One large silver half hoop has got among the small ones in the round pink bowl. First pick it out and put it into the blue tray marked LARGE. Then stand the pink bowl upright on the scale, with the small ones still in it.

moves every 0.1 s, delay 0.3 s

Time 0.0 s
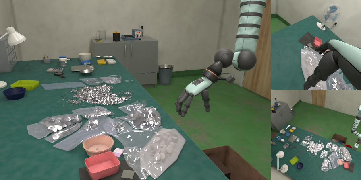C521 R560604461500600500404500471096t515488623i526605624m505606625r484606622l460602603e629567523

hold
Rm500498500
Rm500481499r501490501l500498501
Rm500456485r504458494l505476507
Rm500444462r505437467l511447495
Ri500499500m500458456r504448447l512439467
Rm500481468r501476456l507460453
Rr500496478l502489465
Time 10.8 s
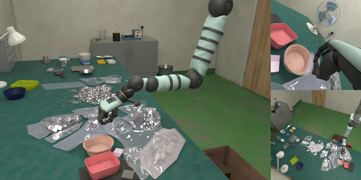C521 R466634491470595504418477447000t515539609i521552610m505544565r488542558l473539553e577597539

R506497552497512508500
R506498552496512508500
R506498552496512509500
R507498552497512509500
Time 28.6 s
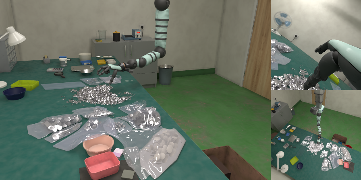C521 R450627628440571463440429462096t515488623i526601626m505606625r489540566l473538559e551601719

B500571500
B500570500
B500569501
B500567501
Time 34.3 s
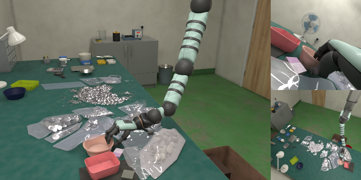C521 R474655482441578478427437473022t515528624i522564625m505565625r489540566l473538560e565586551

Rt500504500i499494500m500495500
Rt500504500i499494500m500495500
R500495499t500504500i500495499m500495500
R502488499t500504500m500495500
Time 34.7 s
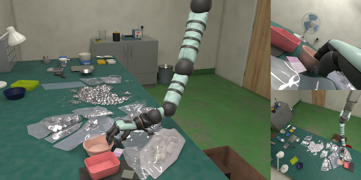C521 R474656482441578478427437473011t515532624i521558626m505559625r489540566l473538560e565586551

R504483499t500501500m500499500
R505482499t501507498i500495499m500498498r500500498l500500499
R507478499t502514495i499492498m500494496r500500497l500500497
R510473500t502517493i499490496m500492495r500500497
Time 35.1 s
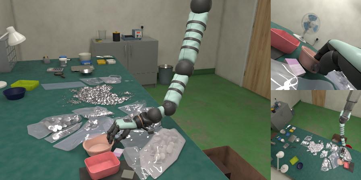C521 R474653481441578478427437473002t515536625i521552625m505553626r489540566l473538560e567588554

R511469503m500493496r500500497
R510468507t502517494i499490496m500493497r500500497l500500498
R505472517499502500500r500500497l500500498
R498481528499503500500r500500497l500500498
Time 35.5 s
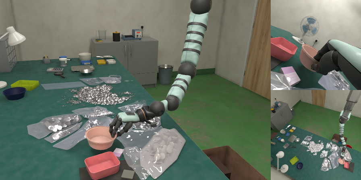C521 R478643481441578478427437473000t515538624i521551626m505552624r489540564l473538558e572592561

R491489537500504501500t502516494r500501497l500500498
R486495544500505501500
R484498548500505500500r500501498l500501498
R483499551500505500500
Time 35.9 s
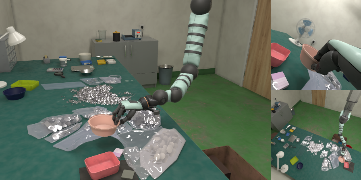C521 R479631491441578480426437475000t515538624i521551626m505551625r489540560l473538555e578597573

R483498551500505501500
R483498551500506501500m500494497r500501499l500501498
R483498551500506500500
R484499551500505500500
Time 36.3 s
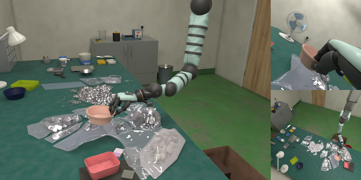C521 R473630510439578484425437480000t515538624i521551626m505551625r488541558l473538553e580599582

R484499551500505500500r500501499l500501499
R483498551500506500500
R482497551500506501500
R483498551500506501500
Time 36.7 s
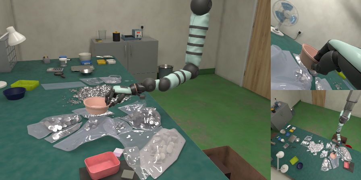C521 R465629533438578489423437486000t515538624i521551626m505551625r488542557l472539551e584600590

R484498551500505500500
R483498551500505500500
R483499551500506500500
R483498551500506500500
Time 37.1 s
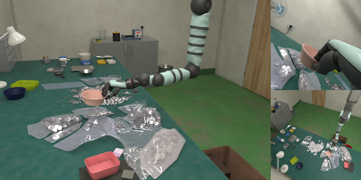C521 R458628556437578494423437493000t515538624i521551626m505551625r488543556l472540551e587601593

R483498551500505500500
R483498552500505501500
R484498551500506501500
R484498550500506500500
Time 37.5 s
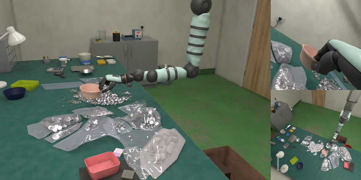C521 R450627579437578499422437500000t515538624i521551626m505551625r488543556l472540551e585600594

R483498551501505500500
R483497551501505500500
R485498546500505500500
R487498539500505500500
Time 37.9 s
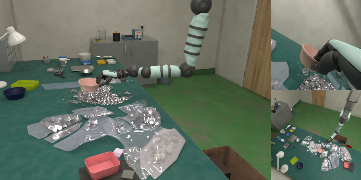C521 R442627602437578504423437506000t515538624i521551626m505551625r488543556l472540551e578600596

R491499529
R494499519500502500500
R496499510
hold
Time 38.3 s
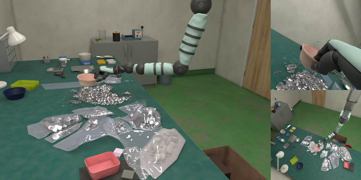C521 R435626624438578510423437512000t515538624i521551626m505551625r488543556l472540551e568598601

R500500500
hold
hold
B500498500
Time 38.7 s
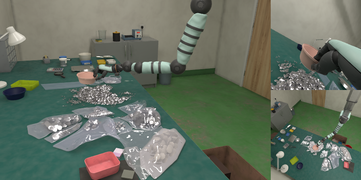C521 R433625628438578510423437513000t515538624i521551626m505551625r488543556l472540551e566597602

Rt502517494m500495498 B500492500
B500486500
B500479500
B499473500
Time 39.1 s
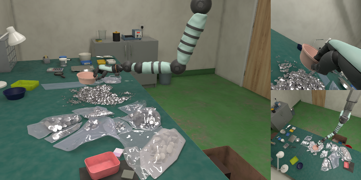C521 R434626628438578510423437513000t515538624i521551626m505551625r488543556l472540551e566597602

B499467500
B499461500
B499455500
B499450501
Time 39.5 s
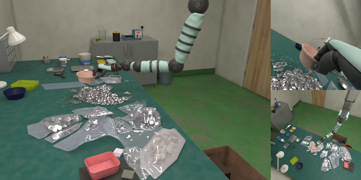C521 R431626637438578510423437513000t515538624i521551626m505552625r488543556l472540551e564597611

B499446501
B499442500
B499439500
B499436500
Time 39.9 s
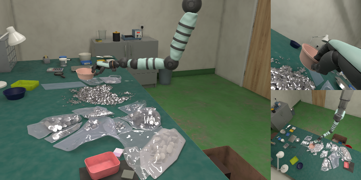C521 R425626655438578510423437513000t515538624i521551626m505552625r488543556l472540551e558597629

B499433500
B499431500
B499430501
B499429501
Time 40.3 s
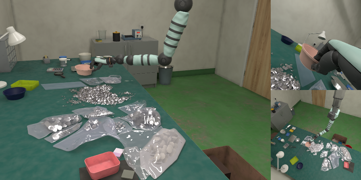C521 R417626681438578510423437513000t515538624i521551626m505552625r488543556l472540551e550597655

B499429500
B498430500
B498431500
B499433501
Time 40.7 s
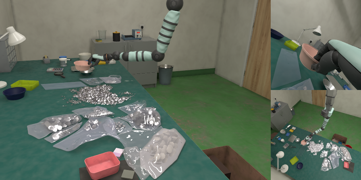C521 R408626711438578510423437513000t515538624i521551626m505552625r488543556l472540551e541597685

B499436501
B499439500
B499442500
B499446500
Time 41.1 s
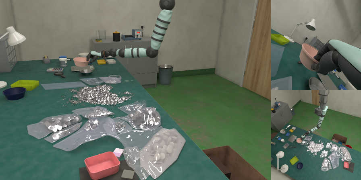C521 R399626741438578510423437513000t515538624i521551626m505552625r488543556l472540551e532597715

B499451500
B499456500
B499461500
B500467500
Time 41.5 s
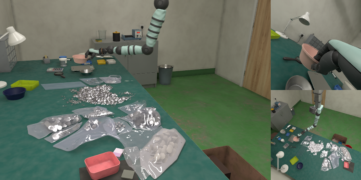C521 R390625769438578510423437512000t515538624i521551626m505552625r488543556l472540551e523597745

B500473501
B500479501
B499486500
B500493500
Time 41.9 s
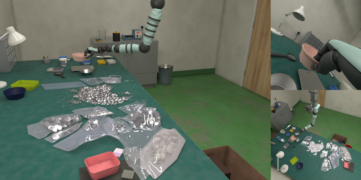C521 R386626783438578510423437512000t515538624i521551626m505552625r488543556l472540551e519597757

hold
hold
hold
hold
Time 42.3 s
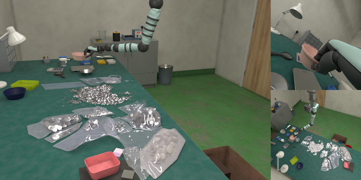C521 R384626789438578510423437512000t515538624i521551626m505552625r488543556l472540551e517597764

hold
R499505508500500499500
R497510516499500498500
R495514525499500497500
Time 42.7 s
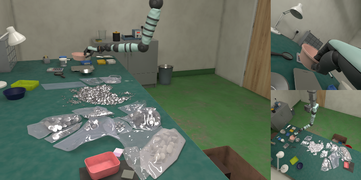C521 R384626789438578510423437512000t515538624i521551626m505552625r488543556l472540551e517597764

R495518530499500496500
R495520531499500496500
R495521529499500496500
R496521522499500496500
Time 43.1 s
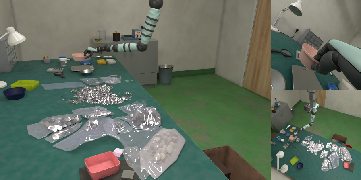C521 R383630795440579509422439513000t515538624i521551626m505552625r488543556l472540551e514596767

R498521515
R499521507500500499500
R500520502
R500515500
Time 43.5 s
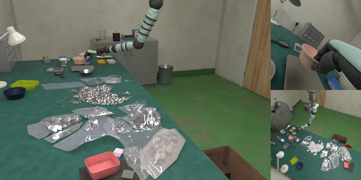C521 R381639807445583508418444514000t515538624i521551626m505552625r488543556l472540551e506592774

R500511500
R500509500
R500508499
hold
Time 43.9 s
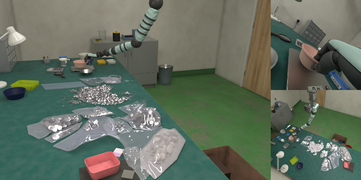C521 R381648809446584508418445514000t515538624i521551626m505552625r488543556l472540551e502590776

R500501500
hold
hold
Rt501509497i500495498m500497499
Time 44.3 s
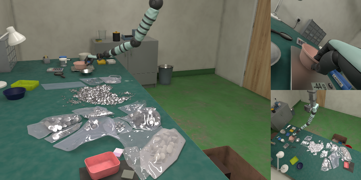C521 R381651809446584508418445514000t515538624i521551626m505552625r488543556l472540551e500589777

Rt500501500i500499500m500499500
Rt500499500i500501500m500501500
hold
Rt500499499i500501499m500501499
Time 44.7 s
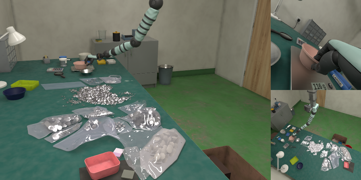C521 R381651809446584508418445514000t515538624i521551626m505552625r488543556l472540551e500589777

Ri500504501m500502500
Rt500496500i501509500m500505500
Rt501492500i502517499m500510500r500498505l500499504
Rt501489500i502516499m500512500r500499505l501497505
